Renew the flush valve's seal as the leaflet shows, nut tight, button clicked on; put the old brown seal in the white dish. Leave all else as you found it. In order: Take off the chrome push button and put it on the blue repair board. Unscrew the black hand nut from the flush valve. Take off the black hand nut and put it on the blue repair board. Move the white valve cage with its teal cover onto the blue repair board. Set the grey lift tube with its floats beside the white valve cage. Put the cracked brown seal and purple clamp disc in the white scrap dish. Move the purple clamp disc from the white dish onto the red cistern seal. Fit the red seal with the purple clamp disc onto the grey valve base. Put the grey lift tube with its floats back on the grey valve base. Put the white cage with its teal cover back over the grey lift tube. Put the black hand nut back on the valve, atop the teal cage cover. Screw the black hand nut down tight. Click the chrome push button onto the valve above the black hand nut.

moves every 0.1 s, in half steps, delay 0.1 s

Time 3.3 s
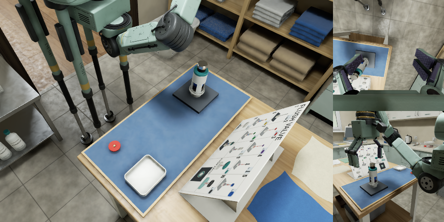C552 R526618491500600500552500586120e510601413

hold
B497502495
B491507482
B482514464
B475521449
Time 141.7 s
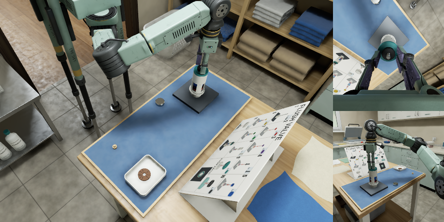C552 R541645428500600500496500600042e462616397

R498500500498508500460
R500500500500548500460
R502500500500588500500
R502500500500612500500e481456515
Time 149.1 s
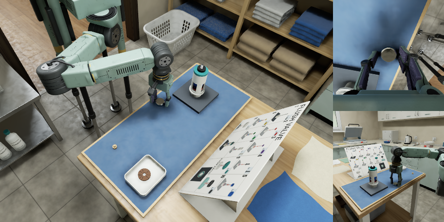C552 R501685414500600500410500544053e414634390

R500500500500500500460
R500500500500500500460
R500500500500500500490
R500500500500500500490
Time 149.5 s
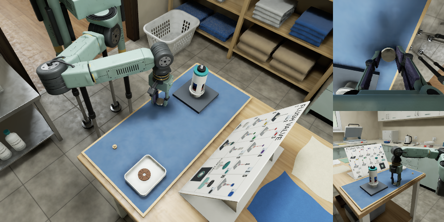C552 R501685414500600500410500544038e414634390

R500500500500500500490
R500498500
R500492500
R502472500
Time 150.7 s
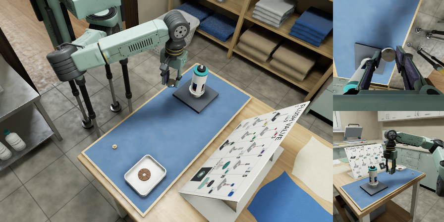C552 R515654419500600501410500544038e434614393

R577432525
R580436528e587464527
R582440528
R573460524
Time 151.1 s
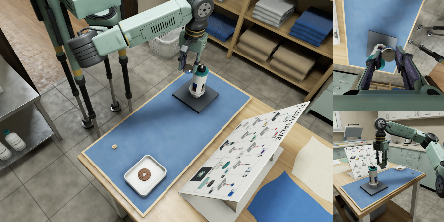C552 R531639425500600500410500544038e452606399

R552486516
R529504510
hold
hold
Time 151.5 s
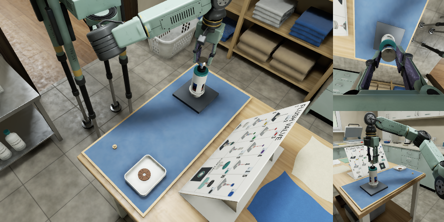C552 R541636428500600500410500544038e460604402

hold
hold
hold
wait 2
R500506500
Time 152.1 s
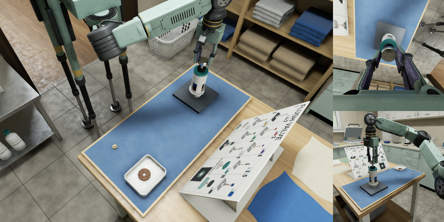C552 R541636428500600500410500544038e459604402

R500512500
R500516498
R500520498
R500522500
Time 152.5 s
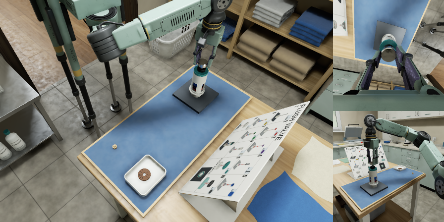C552 R541640428500600499410500544038e459606401

R500522500
R500516500502500500500
R500514500
hold
hold
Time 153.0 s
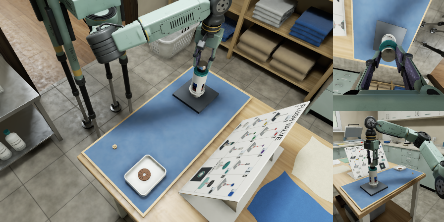C552 R541641428500600500410500544038e459606401

R500504500
R500496500
R500494500
hold
hold
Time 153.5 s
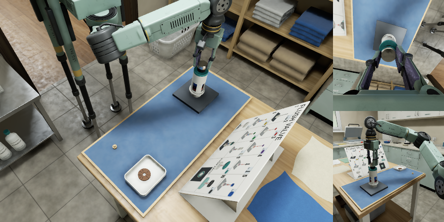C552 R541641428500600500410500544038e459606401

R500494500500500500532
hold
hold
hold
hold
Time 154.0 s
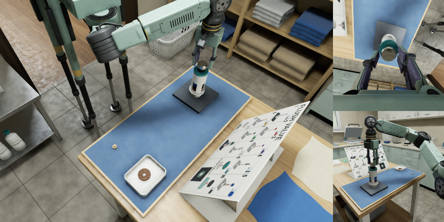C552 R541640428500600500410500544056e459606401

hold
hold
hold
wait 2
R500486500
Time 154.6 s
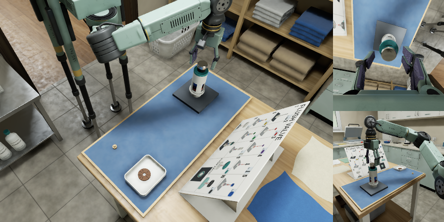C552 R541640428500600500410500544070e459606401

R500462500
R500444500
R500440500
R500454500e510486512
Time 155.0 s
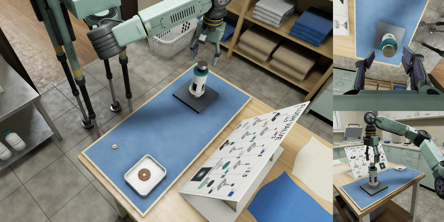C552 R541632428500600500410500544070e460601404

hold
R500498500
R500502500
hold
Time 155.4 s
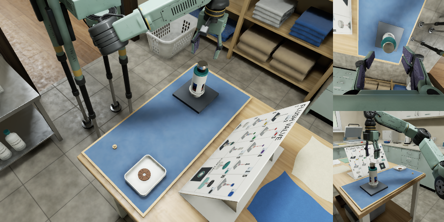C552 R541627428500600500410500544070e460601405

hold
hold
hold
hold
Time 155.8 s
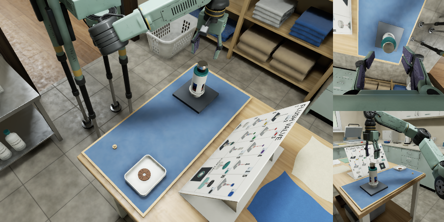C552 R541627428500600500410500544070e461601405

hold
hold
hold
hold
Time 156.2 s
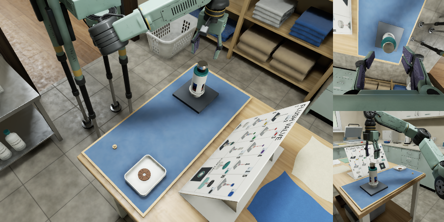C552 R541627428500600500410500544070e461601405

done
